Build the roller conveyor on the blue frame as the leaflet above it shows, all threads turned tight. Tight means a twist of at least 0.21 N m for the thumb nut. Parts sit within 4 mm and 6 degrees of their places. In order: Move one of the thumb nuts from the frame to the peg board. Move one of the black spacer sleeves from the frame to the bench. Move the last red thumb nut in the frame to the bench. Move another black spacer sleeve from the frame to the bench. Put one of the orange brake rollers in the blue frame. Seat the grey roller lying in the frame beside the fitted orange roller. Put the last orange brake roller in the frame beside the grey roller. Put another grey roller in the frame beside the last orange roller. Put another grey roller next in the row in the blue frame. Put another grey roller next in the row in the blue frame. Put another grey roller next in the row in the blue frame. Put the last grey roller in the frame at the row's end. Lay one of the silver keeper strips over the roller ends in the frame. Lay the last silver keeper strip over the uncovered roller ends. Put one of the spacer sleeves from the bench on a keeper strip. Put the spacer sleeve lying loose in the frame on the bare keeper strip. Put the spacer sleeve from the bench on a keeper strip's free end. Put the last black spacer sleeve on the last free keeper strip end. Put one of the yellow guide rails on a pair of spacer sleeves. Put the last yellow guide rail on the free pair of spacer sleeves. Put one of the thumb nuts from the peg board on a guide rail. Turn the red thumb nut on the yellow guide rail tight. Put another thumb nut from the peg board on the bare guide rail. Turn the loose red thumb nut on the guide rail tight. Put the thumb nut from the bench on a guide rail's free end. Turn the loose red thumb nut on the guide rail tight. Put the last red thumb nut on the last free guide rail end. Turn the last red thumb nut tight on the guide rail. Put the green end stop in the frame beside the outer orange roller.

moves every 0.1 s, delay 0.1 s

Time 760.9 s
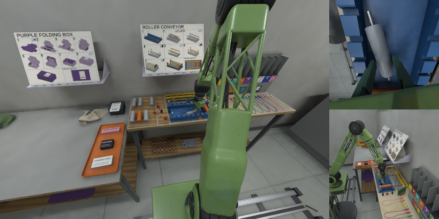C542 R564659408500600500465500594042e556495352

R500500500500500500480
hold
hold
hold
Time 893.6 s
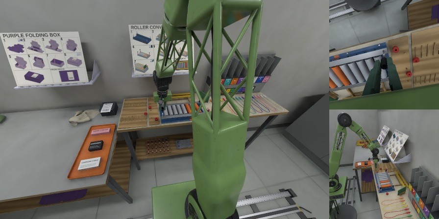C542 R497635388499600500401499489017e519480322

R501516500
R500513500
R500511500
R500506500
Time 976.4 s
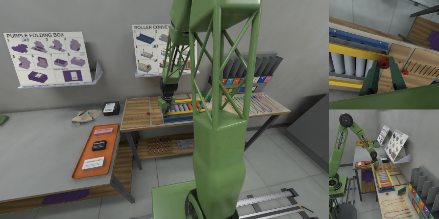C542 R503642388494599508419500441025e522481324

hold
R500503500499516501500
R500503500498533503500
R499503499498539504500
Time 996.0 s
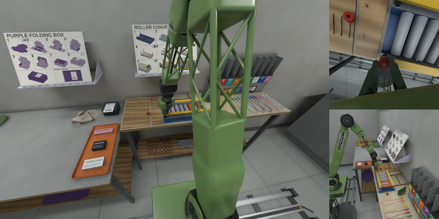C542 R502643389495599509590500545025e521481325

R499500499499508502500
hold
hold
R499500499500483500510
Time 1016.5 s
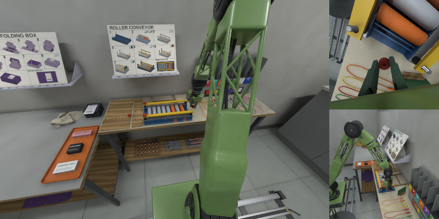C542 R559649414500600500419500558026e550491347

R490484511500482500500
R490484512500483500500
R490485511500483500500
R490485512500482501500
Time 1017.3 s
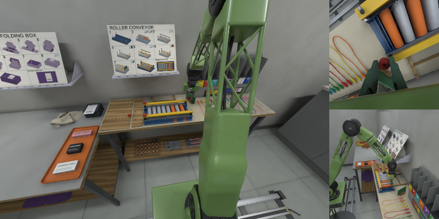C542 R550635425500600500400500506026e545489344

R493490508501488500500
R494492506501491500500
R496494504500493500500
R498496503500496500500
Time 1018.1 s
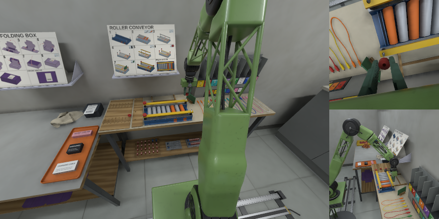C542 R547630428500600500401500489026e544489343

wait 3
R501504499
R501509498
R501514499
R500517500
R500517500
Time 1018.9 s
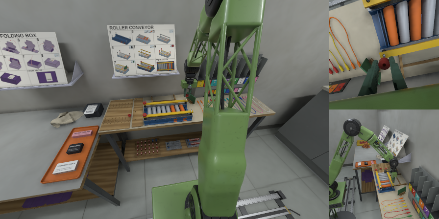C542 R547635428500600500401500489026e544491346

R500514500
R500511500
R500509500
R500507500
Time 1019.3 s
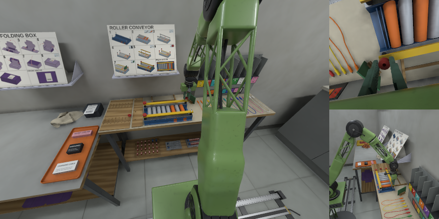C542 R547641428500600500401500489026e544493349

R500506500
hold
hold
R500503499500517500500
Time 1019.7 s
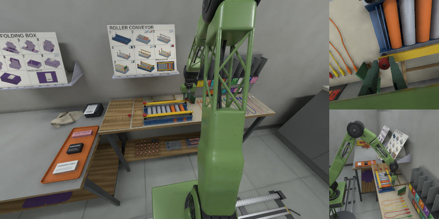C542 R547642428500600501401500489026e544493350

R500503499500534500500
R500503499499541500500
R500503499499542500500
R500503499500542500500
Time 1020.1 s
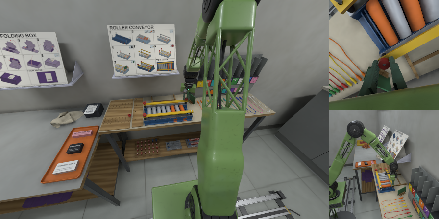C542 R547642428500600500410500543026e544493350

R500503499500542500500
R500503499500542500500
R500503499500542500500
R500503499500542500500
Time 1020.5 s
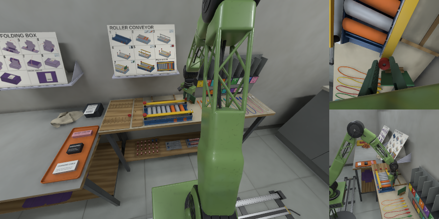C542 R547642428500600501445500583026e544493350

R500503499500542500500
R500503499500542501500
R500503499500542501500
R500503498500542500500
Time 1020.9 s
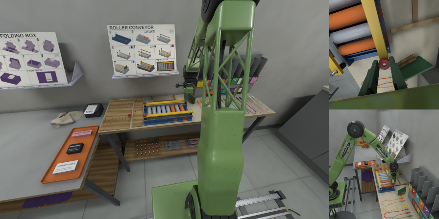C542 R547642428500600501503499600026e544493350

R500503498500542500500
R500503498499542500500
R500503498499542500500
R500503498500542500500
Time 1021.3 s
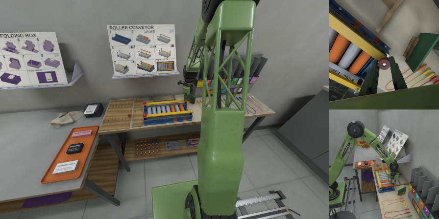C542 R547642429500600500561499579026e544493350

R500503498500542500500
R500503498499542500500
R500503498499539501500
R499503498500524500500
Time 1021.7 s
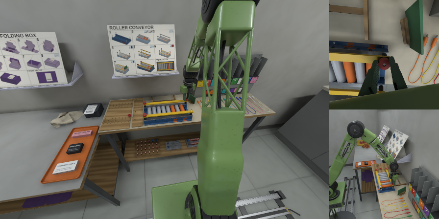C542 R547642429500600501596499530026e544493351

R499503498499509500500
hold
hold
R499503498500483500510
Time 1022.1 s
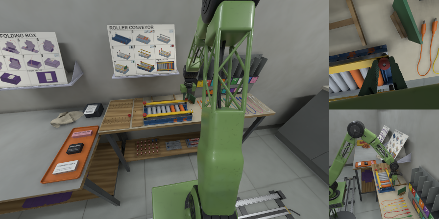C542 R547642429501600500599499516026e544493351

R499502498499467500508
R499501498499460500500
R501499499500460501500
R501499499500460501500
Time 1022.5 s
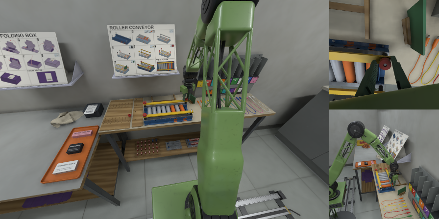C542 R547643428501600500581499559034e544493350

R500500500500460500500
R499500500500460500500
R500499500500460500500
R501499500500460500500
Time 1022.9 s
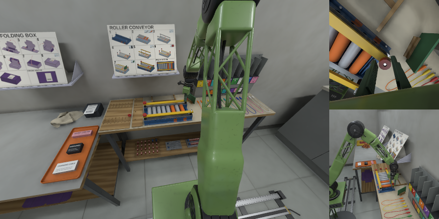C542 R547642428500600500534500594034e544493350

R500500500500460500500
R500500500500460500500
R500500500500460499500
R500500500500460499500
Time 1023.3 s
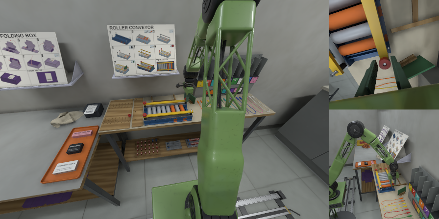C542 R547642428500600500474500597034e544493350

R500500500500460500500
R500501500499460500500
R500500500500460500500
R500500500500460500500
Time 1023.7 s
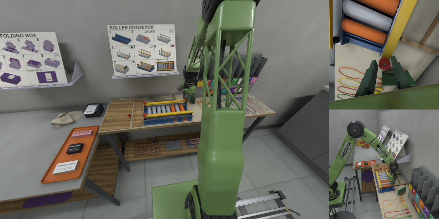C542 R547642428500600500424500565034e544493350

R501500500500460500500
R500500500500460500500
R500500500500460500500
R500500500500459500500
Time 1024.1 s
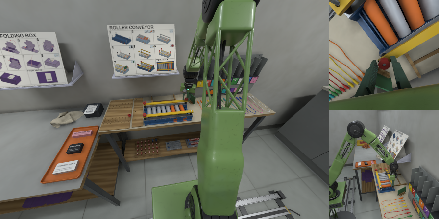C542 R547642428500600500401500510034e544493350

R500500500500459500500
R500500500500460500500
R500500500500460500500
R500500500500460499500
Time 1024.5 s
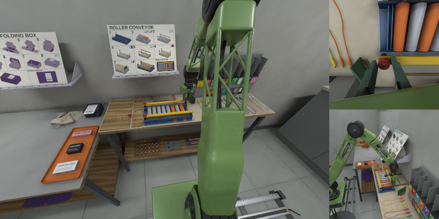C542 R547642428500600500413500451034e544493350

R500500500500460499500
R499500500500460500500
R500501500499460500500
R500500500500460500500
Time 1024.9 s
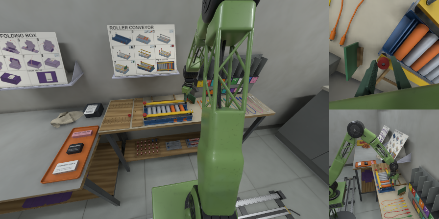C542 R547642428500600500456500410034e544493351

R500500500500460500500
R500499500500460500500
R500500500500460500500
R500500500500460500500
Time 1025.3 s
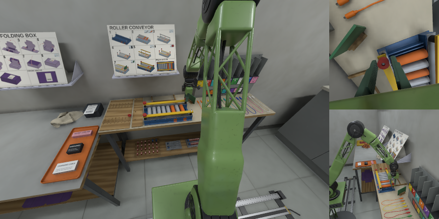C542 R547642428500600500515500401034e544493350

R500500500500460500500
R500500500500460500500
R500500500500460500500
R500500500500460500500
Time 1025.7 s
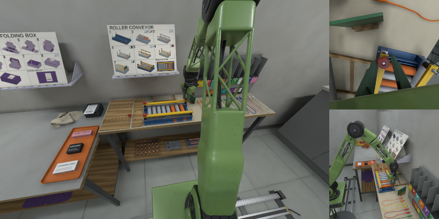C542 R547642428500600500568500427034e544493350

R500500500500460500500
R500500500500463500500
R500500500500477500500
R500500500500492500500
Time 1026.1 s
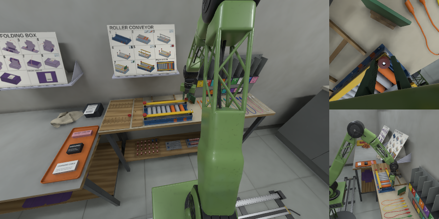C542 R547642428500600500597500474034e544493350

hold
R500500500500500500500
R500500500500503500486
R500500500500517500500
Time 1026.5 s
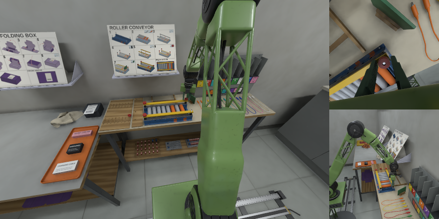C542 R547642428500600500597500476034e544493350

R500500500500532500500
R500500500500539500500
R500500500500540500500
R500500500500540500500
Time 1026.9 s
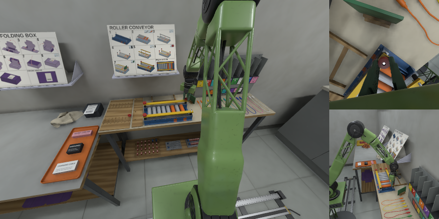C542 R547642428500600500576500435025e544493350

R500500500500540500492
R500500500500540500500
R500500499500540500500
R501500499500540500500
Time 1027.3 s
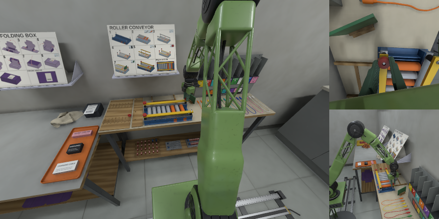C542 R547642428500600500526500403025e544493350

R501500499500540500500
R501500499500540500500
R500500499500540500500
R501500498500540500500
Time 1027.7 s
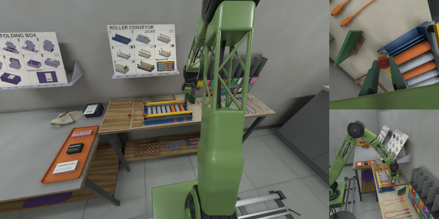C542 R547642428500600500467500406025e544493351

R501500498500540500500
R501500498500541500500
R500500498500541500500
R500500498500540500500
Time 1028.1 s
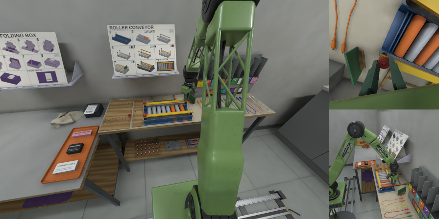C542 R547642428500600500419500442025e544493351

R500500498500540500500
R500500498500540500500
R500500497500540500500
R500500497500540500500
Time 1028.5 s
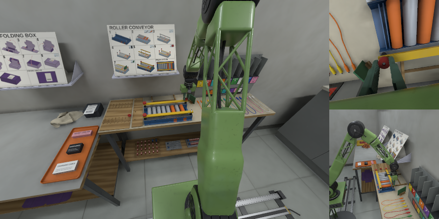C542 R547643429500600500400500498025e544493351

R500500497500540500500
R499500497500540500500
R499500497500540500500
R499500498500540500500
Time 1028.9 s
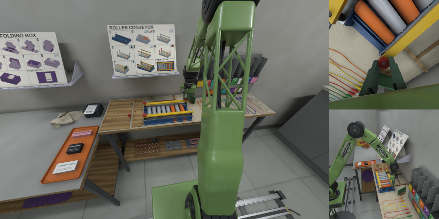C542 R547643428500600500416500555025e544493351

R499500498500540500500
R499500498500540500500
R498500498500540500500
R498500498500540500500
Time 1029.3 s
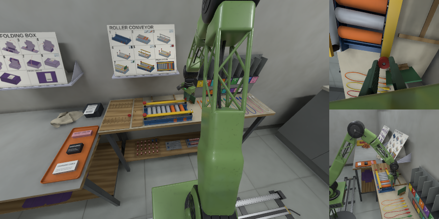C542 R547643428501600500462500593025e544493351

R498500498500540500500
R498500499500540500500
R498500499500540500500
R498500499500540500500
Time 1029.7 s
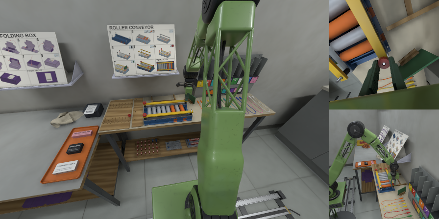C542 R547643428501600500522500598025e544494351

R498500499500540500500
R498500499501540500500
R498500500501540500500
R498500500500540500500
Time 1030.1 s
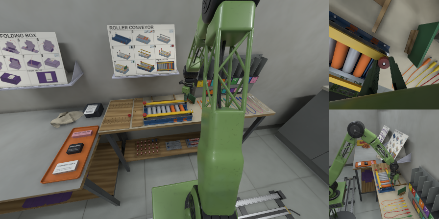C542 R547643428500600500573500568025e544494351

R498500500500540500500
R499500500501538500500
R499500500501524500500
hold
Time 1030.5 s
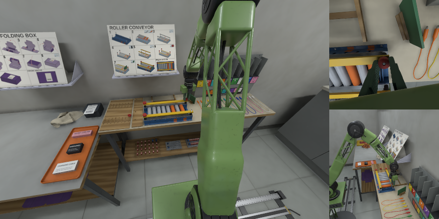C542 R547643428500600500599500517025e544493351

hold
hold
R499500500500483500510
R499500500500466500509
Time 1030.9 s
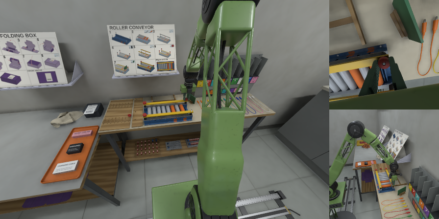C542 R547643428500600500598500518025e544493351

R499500500500459500500
R500500500500459500500
R500500500500460500500
R500500500500460500500
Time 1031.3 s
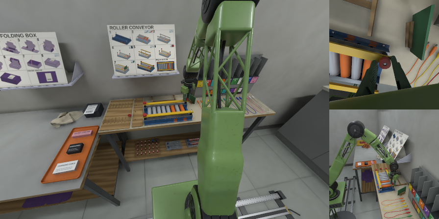C542 R547643428501600500571500571034e544493351

R500500500500460500500
R500500500500460500500
R500500500500460500500
R500500500500460500500
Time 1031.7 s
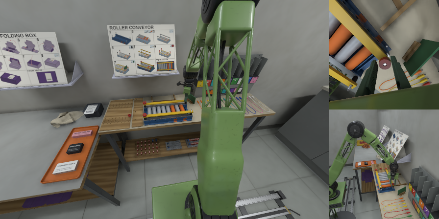C542 R547643428501600500511500599034e544493351

R500500500500460500500
R500500500499460500500
R500500500499460500500
R500501500500460500500
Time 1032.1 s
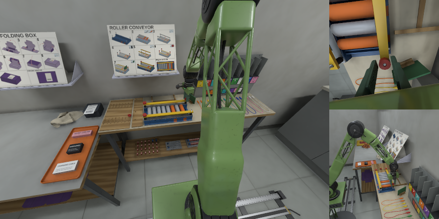C542 R547643428500600500459500591034e544493351

R500500500500460500500
R500500500500460500500
R500500500500460500500
R501500500500460500500
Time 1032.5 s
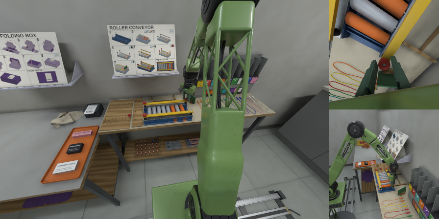C542 R547643428500600500415500552034e544493351

R500500500500460500500
R500500500500460500500
R500499500500460500500
R500500500499460500500
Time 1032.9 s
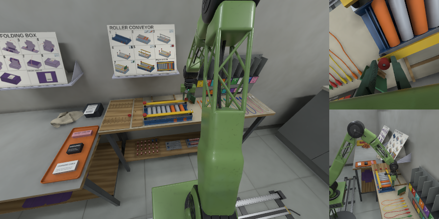C542 R547643428500600501400500494034e544493351

R500500500499460500500
R500500500500460500500
R500500500501460500500
R500500500500460500500
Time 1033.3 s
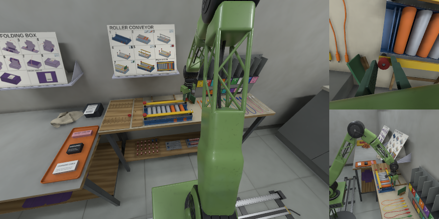C542 R547643428500600500421500439034e544493351

R500500500500460500500
R500500500500460500500
R500500500500460500500
R500501500500460500500
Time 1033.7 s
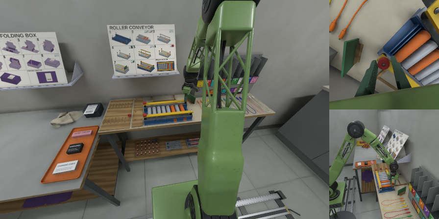C542 R547643428500600500470500405034e544493351

R500500500500460500500
R500499500500460500500
R500500500500460500500
R500500500500460500500
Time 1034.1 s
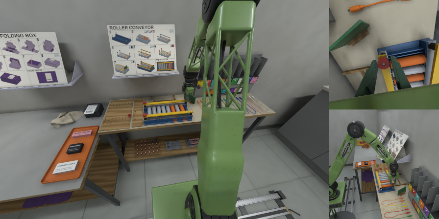C542 R547643428500600500529500404034e544493351

R500500500500460500500
R500500500500460500500
R500500500500460500500
R500500500500460500500
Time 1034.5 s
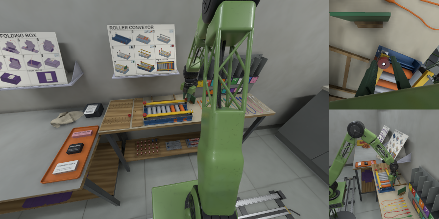C542 R547643428500600500583500444034e544493351

R500500500500462500500
R500500500500476500500
hold
hold
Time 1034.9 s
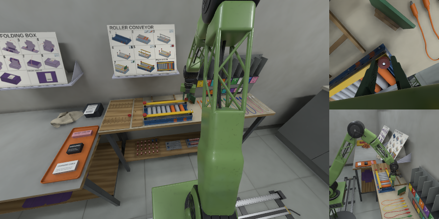C542 R547643428500600500597500477034e544493351

hold
R500500500500517500486
R500500500500534500500
R500500500500540500500
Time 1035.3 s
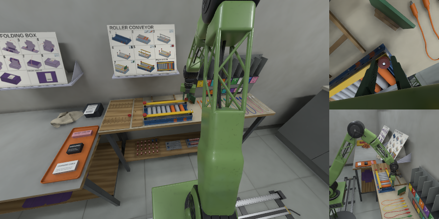C542 R547643428500600500592500461028e544493351

R500500500500540500500
R500500500500540500500
R500500500500540500500
R500500500500540500490
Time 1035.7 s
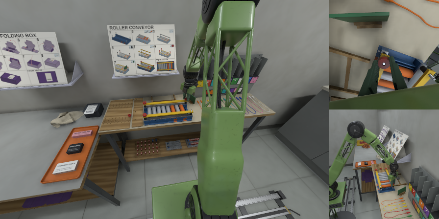C542 R547643428500600500554500416026e544494351

R501500499500540500500
R501500499500540500500
R501500499500540500500
R501500499500540500500
